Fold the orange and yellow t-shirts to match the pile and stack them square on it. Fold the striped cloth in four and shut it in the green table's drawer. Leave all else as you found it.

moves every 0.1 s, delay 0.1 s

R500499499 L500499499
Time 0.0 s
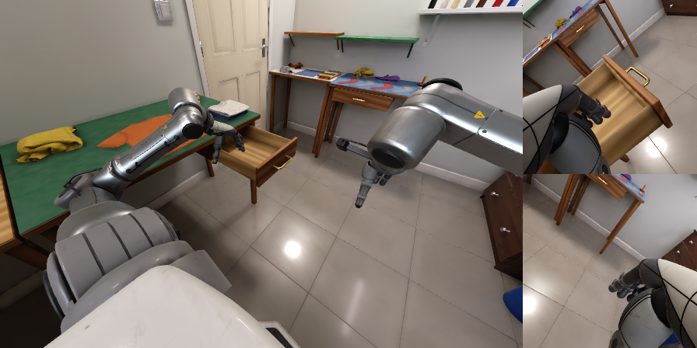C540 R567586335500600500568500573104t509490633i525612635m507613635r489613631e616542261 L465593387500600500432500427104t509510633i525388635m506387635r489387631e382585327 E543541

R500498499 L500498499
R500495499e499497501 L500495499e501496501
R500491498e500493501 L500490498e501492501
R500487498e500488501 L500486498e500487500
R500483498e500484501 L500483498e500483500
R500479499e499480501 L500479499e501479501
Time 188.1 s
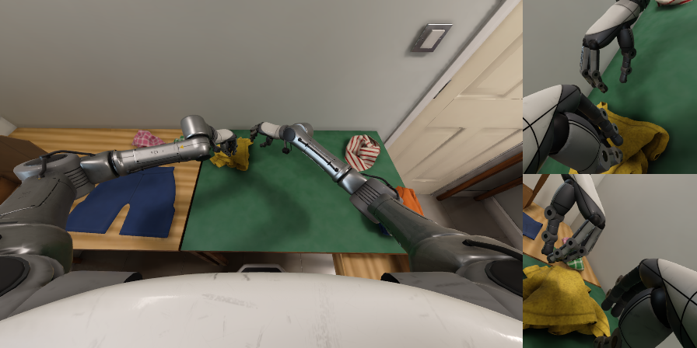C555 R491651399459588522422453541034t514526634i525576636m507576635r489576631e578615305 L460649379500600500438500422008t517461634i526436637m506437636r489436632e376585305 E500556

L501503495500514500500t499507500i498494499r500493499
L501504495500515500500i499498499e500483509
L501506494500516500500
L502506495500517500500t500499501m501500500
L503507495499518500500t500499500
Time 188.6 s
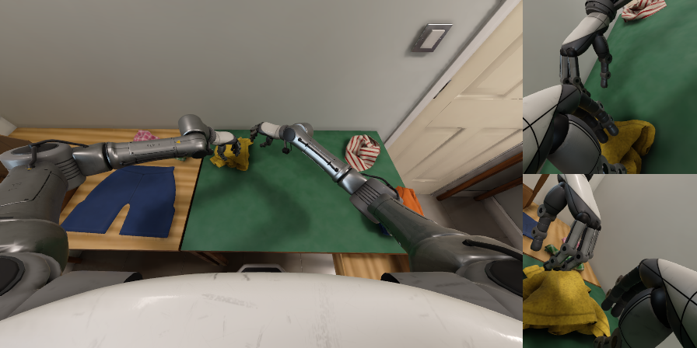C555 R491651399459588522422453541034t514526634i525576636m507576635r489576631e578615305 L460651377500600500420500440036t514476634i525424635m506423635r488423631e375578308 E500556

L503508496499518500500
L503509496500518500500
L503510496500517500500
L504511497500517500500
L504513497500517500500
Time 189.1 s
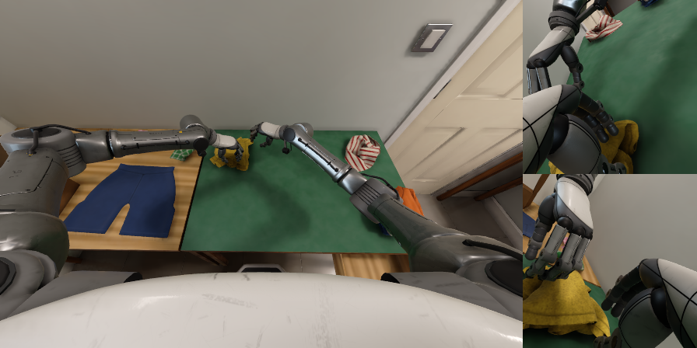C555 R491651399459588522422453541034t514526634i525576636m507576635r489576631e578615305 L462656375500600500405500468035t514475634i525424635m507424635r489423631e378572313 E500556

L504513497500516500500
L505513497500514500500
L507511498500511500500
L507510499500507500500
L507509499
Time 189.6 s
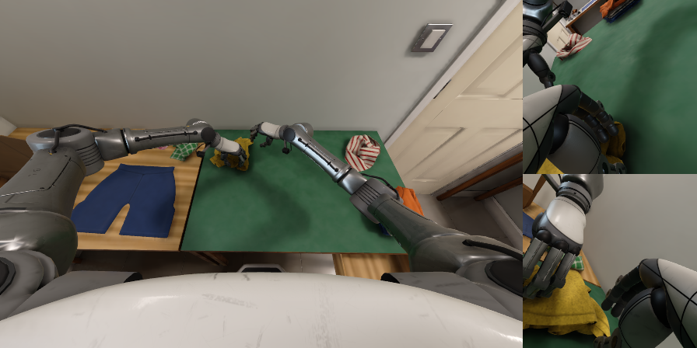C555 R491651399459588522422453541034t514526634i525576636m507576635r489576631e578615305 L464663375500600500400500494035t514475634i525424635m507424635r488423631e385576317 E500556

L505508499500501501500
L504507498e509503504
L502506499
L501503499
hold
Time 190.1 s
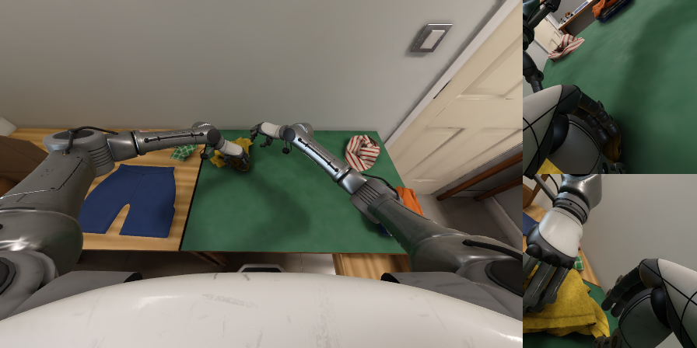C555 R491651399459588522422453541034t514526634i525576636m507576635r489576631e578615305 L466668375500600500400500497035t514475634i525424635m507424635r488423631e389579318 E500556

hold
hold
hold
Lr500500501
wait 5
L501501499
L501502499
L501502499r501500499
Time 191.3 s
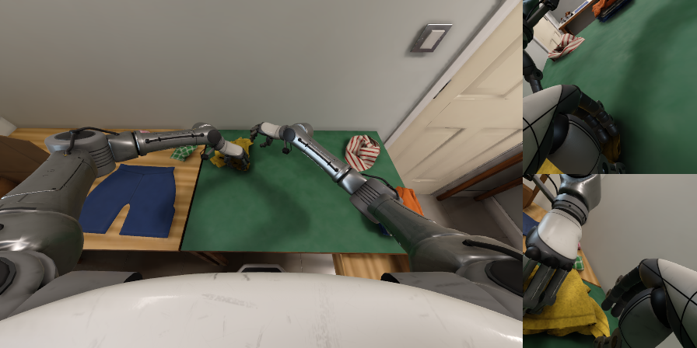C555 R491652399459588522422453541034t514526634i525576636m507576635r489576631e578615305 L466669375500600500400500497035t514475634i525424635m507424635r489424632e389579318 E500556

L500502499
Lr500499500
Li499500500
hold
L500502499
Lr500499500
hold
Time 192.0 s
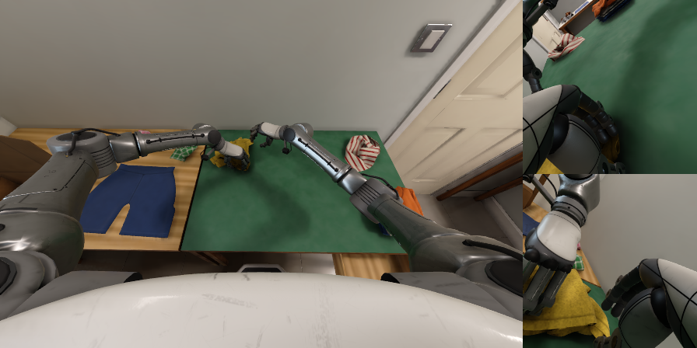C555 R490651400459588522422453541034t514526634i525576636m507576635r489576631e578615305 L466669375500600500400500497035t514475634i525424635m507424635r489424631e389580318 E500556

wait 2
L501501499t500498500i500501500m500501500r500501501
L502501499t501496500i500504500m500504500r500504501
L503501499r500504500
L503502499t501496500i500504500m500504500r500505500
L503502499t501497500i500504500m500504500r500505500
L502501499t501497500i500504500r500505500
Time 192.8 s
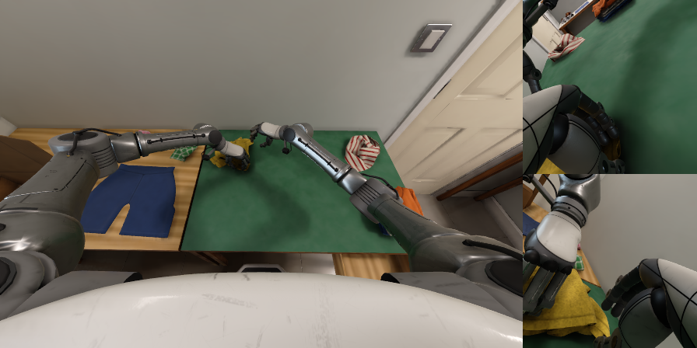C555 R490651400459588522422453541034t514526634i525576636m507576635r489576631e577615305 L467669375500600500400500497026t515471634i525428635m507429635r489429631e390580318 E500556

L502501499t500497501i500503501m500503501r500505500
L502502499t501497500i500504500m500503501r500505500
L503502499t501496500i500505500m500504501r500505500
L503502499t501494500i500505500m500504500r500505500
L502502499i500504500m500504500r500505500
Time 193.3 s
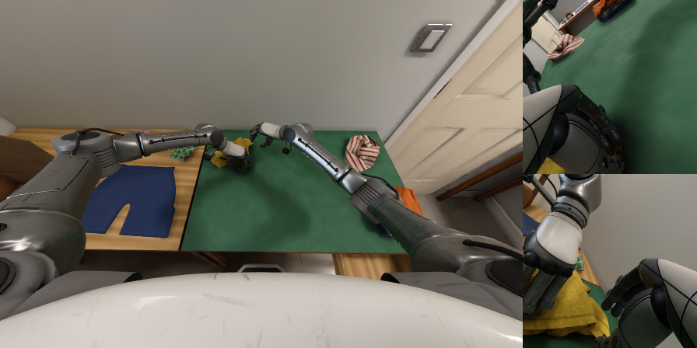C555 R490651400459588522422453541034t514526634i525576636m507576635r489576631e577615305 L469669375500600500400500497015t516466634i525435635m507436635r489436631e391581319 E500556

Lt501495500i500505500m500504500r500505500
L499503498t501495500i500505500m500504501r500505500
L499503498t501495500i500505500m500504501r500505500
Lt501495500i500505500m500504500r500505500
Lt501495500i500505500m500505500r500505500
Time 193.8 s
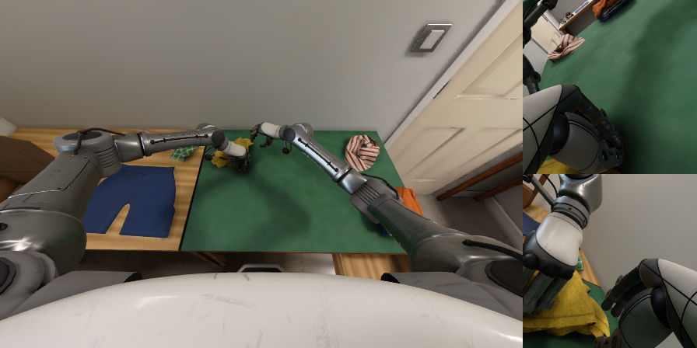C555 R490651400459588522422453541034t514526634i525576636m507576635r489576631e577615305 L470669375500600500400500497000t517458635i525443636m507444635r489444632e391581319 E500556

L498502498t501494500i500505499m500505500
Lt501493499i500503499m500502500
Lt502481493i498509496m499505497
R500499499 Lt504467485i495517492m499509495
Lt506459478i493521489m499511494
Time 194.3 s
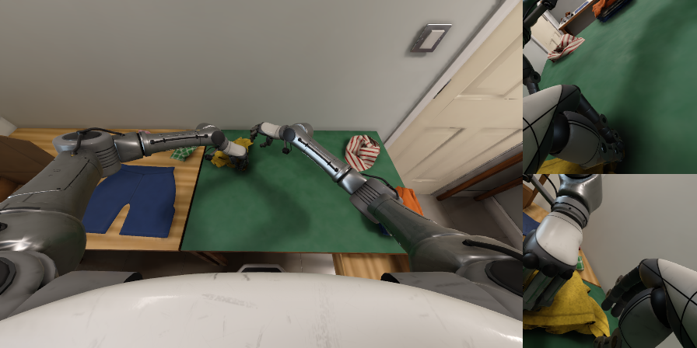C555 R490651400459588522422453541034t514526634i525576636m507576635r489576631e577615305 L470669375500600500400500497000t517455636i525448635m506448635r489448632e391581319 E500556

Lt505460478i493521489
Lt505463480
Lt505464480
L500498499500500500500t505464480
L499495498t505464480
L498492498t504465480
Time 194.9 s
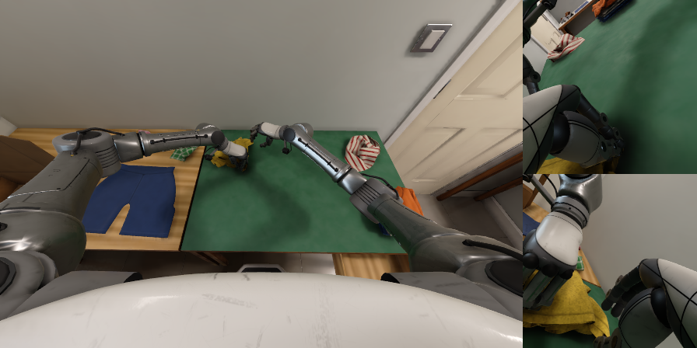C555 R491652400459588522422453541034t514526634i525576636m507576635r489576631e578615305 L469669375500600500400500497000t519450634i527445636m506452633r489448631e391580319 E500556

L497487497t504466481
L496483498499499500500t504466481
L496481499t504466481
L495481501500498500500t504466481
L495481501500497500500t504466481
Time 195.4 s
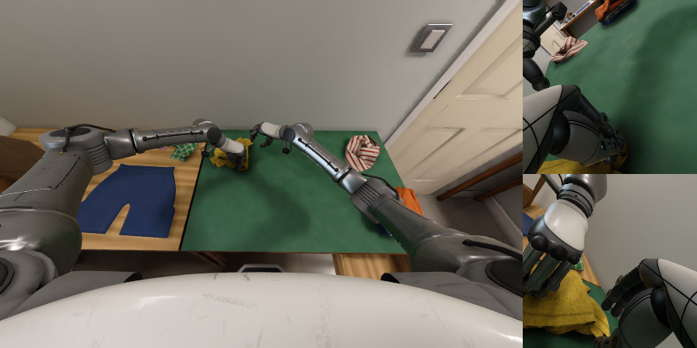C555 R491651399459588522422453541034t514526634i525576636m507576635r489576631e578615305 L468663374500600500400500496000t519448634i527444636m506456631r489448632e388577318 E500556

L495483501500497500500t504466481
L495485502500498500500t499506501i498501499m501489505r500496500
L496488502500498500500
hold
Lt500499499i498506498m500494503
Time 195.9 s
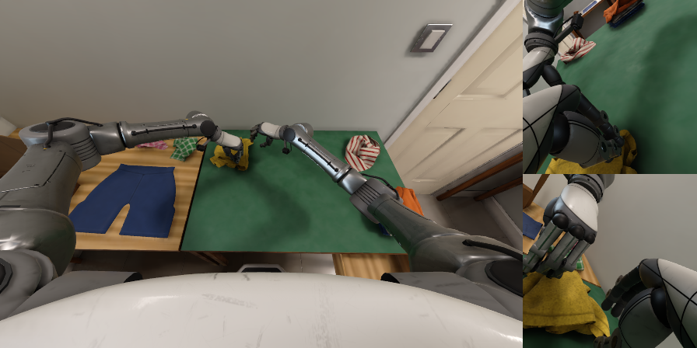C555 R491652399459588522422453541034t514526634i525576636m507576635r489576631e578615305 L465655376500600500400500492000t518451634i526442636m506453632r489445631e384572317 E500556

Lt500495498i498508497m500495502
Lt501497499i498506498m500494503
L500498499t500501500i499504499m500493503
Li499503499
Lt500502500m500494503
Lt500501500
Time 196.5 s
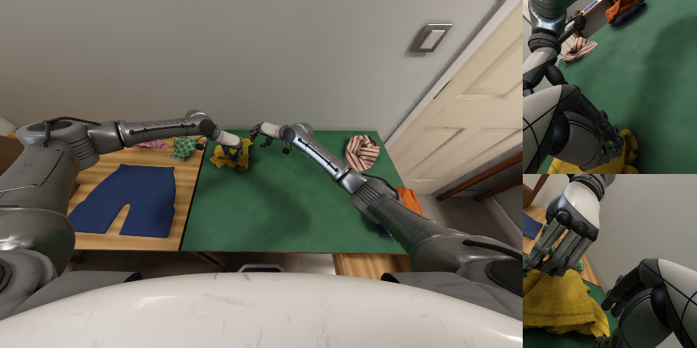C555 R491652399459588522422453541034t514526634i525576636m507576635r489576631e578615305 L465655376500600500400500491000t518452633i526442636m506450632r489444632e383572317 E500556

Lt500500499i499504499
L502499499t500501500i499502499m500494503r500499500
L505499499500501501500t498509501i500495500m500489503r500492501
L508500499500502502500t497520501i500484500m500476504r500482501
L511500500500502503500t496523500i501480500m500477501r500479500e513498509
L512501501500502503500i499485500m500486500r500487499e515498510
L512501500500502503500m500494499r500494499
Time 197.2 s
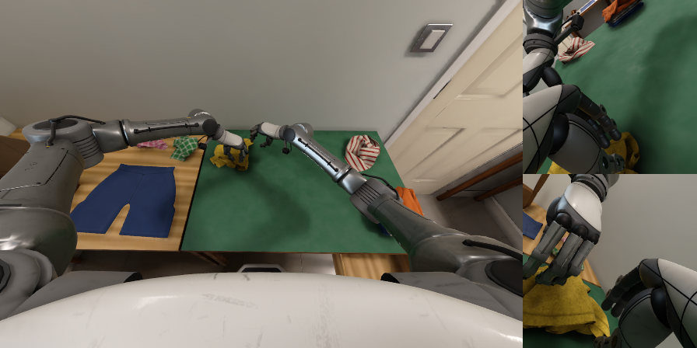C555 R491652399459588522422453541034t514526634i525576636m507576635r489576631e578615305 L467655376498600499400498493025t515470634i526429636m506428636r489427632e386571319 E500556

L511502500500502503500t500502500
L511503499500502503500
L511505499500503503500m501500500
L510507500501503503500t500499500i500501499
L510509500501502502500
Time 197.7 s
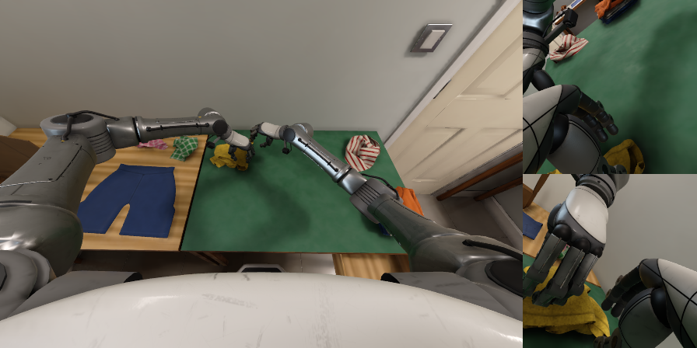C555 R491652399459588522422453541034t514526634i525576636m507576635r489576631e578615305 L473657377493600499400493497039t514477634i525422636m506422635r489422631e392572323 E500556

L507511500500501502500
L505512499500501502500
L502511499
L501510499
L500510499
